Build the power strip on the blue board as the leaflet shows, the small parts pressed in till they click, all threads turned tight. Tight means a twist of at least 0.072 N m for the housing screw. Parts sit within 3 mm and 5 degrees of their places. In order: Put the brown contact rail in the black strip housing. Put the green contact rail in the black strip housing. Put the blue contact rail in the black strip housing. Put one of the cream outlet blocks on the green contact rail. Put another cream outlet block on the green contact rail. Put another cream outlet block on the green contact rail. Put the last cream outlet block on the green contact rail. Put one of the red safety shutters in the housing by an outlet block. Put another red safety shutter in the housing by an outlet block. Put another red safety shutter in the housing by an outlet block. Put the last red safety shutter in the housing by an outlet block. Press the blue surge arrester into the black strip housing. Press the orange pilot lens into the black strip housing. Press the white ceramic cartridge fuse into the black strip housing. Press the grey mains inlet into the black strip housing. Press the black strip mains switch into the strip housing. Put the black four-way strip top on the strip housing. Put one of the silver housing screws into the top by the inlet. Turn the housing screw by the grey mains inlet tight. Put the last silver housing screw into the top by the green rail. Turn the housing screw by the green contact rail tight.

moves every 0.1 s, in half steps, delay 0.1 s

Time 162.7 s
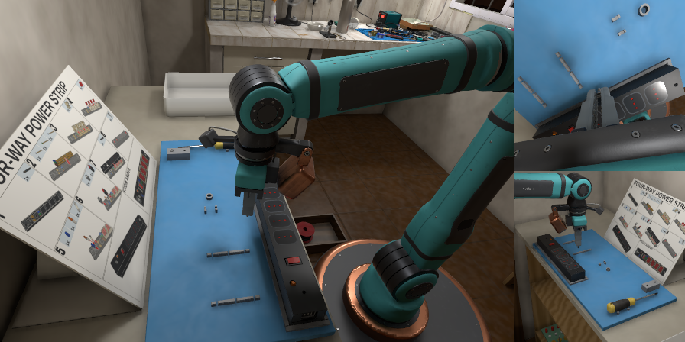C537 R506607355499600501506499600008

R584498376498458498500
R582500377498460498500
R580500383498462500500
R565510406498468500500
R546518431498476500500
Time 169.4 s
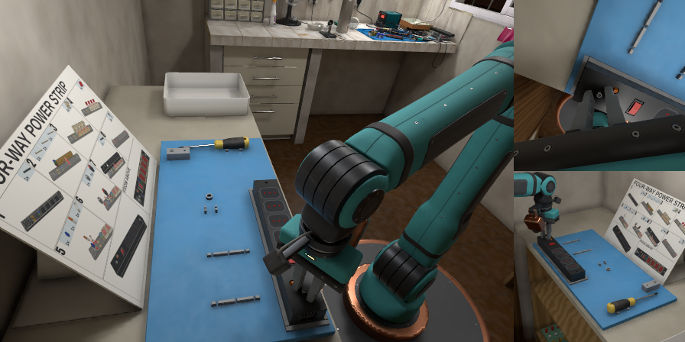C537 R529615320500600500419500559017

R503496501500364500500
R502496499500360500500
R502498500498360500500
R502498500498360500500
R502498501500360500500
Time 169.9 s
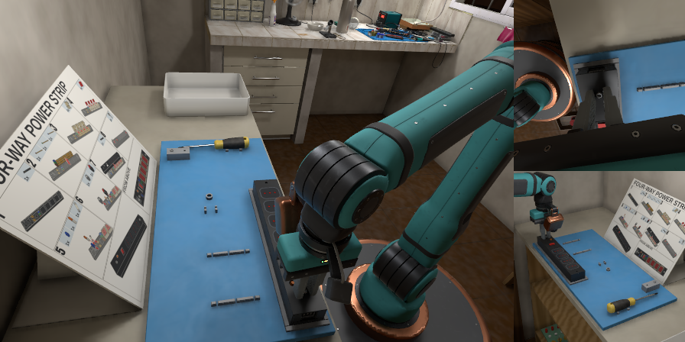C537 R529615320500600500407500462014

R502498501499360502500
R502498501499360502500
R501498502498360501500
R503498501500360500500
R502498501500360500500
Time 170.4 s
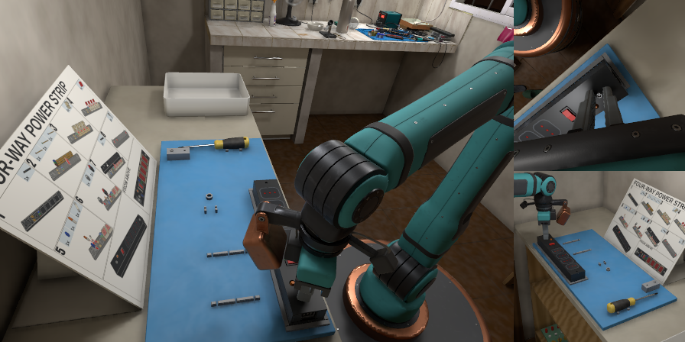C537 R529615320500600500486500401014

R502498502500360500500
R502498502500360500500
R502498501500360500500
R502498501500360500500
R501498501499360499500
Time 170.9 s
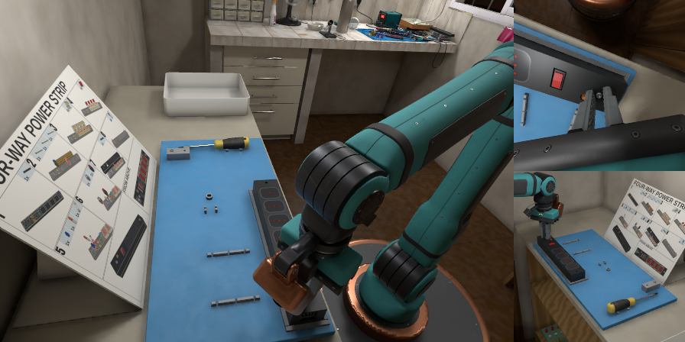C537 R530615320500600501578500438014

R501498502499360498500
R501498502500360500500
R502498500498360500500
R502496500498360500500
R502496501500360500500
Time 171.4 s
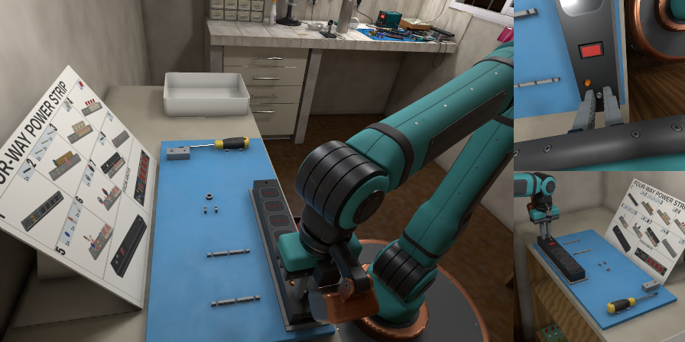C537 R530615320500600500593500536014

R502498501500360500500
R502498501500360500500
R501498502500360500500
R501498502500360500500
R502498501500368500500
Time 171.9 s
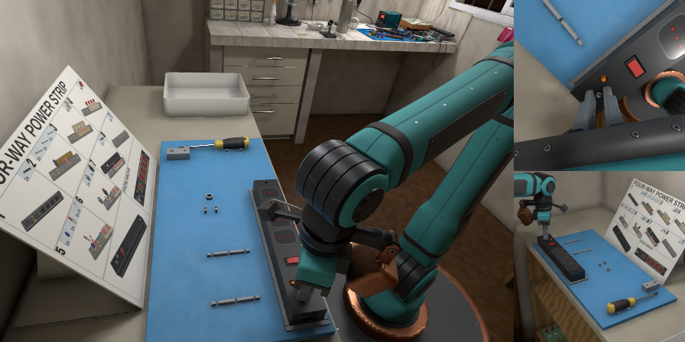C537 R529615320500600500515500599014

R502498500500406500500
R502498500502450500500
hold
hold
hold
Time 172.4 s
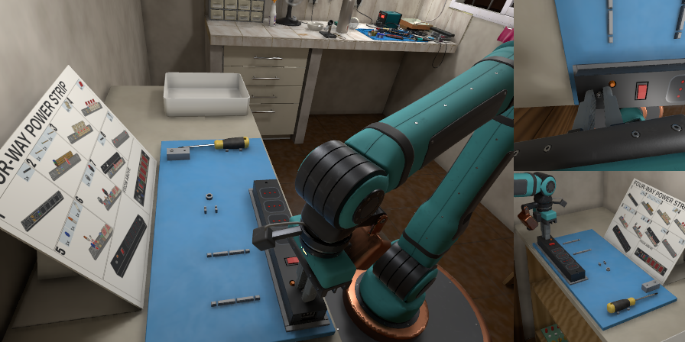C537 R529615320500600500464500593014

hold
R502498501500546500486
R502498501500594500500
R502498501500628500500
R502498500500638500500
R502498502498640500500
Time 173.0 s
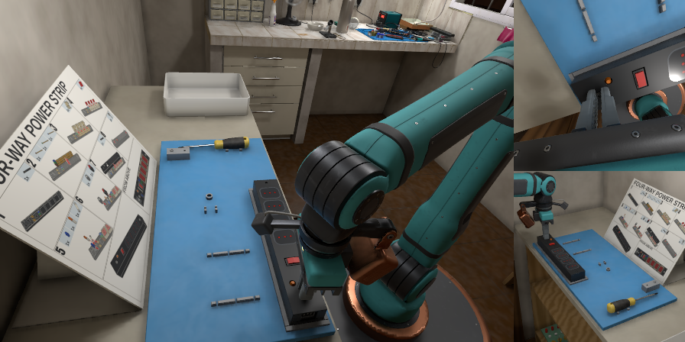C537 R529615320500600501505499600008

R502498501498640501500
R501498502501640502500
R501498502500640500500
R502498501500640500500
R502498501499640502500
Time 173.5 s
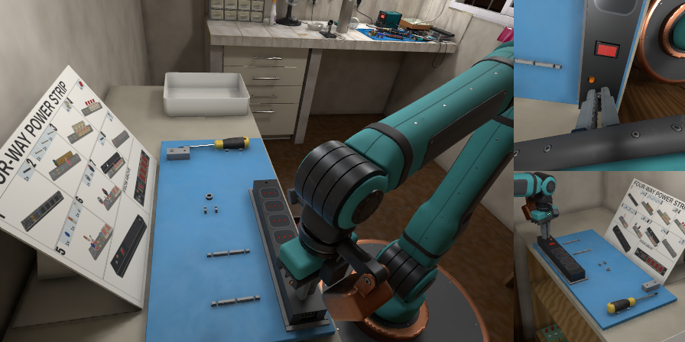C537 R529615320501600500589499546008

R501498502499640502500
R502498502500640500500
R502498502500640500500
R503498501502640499500
R501498502501640502500
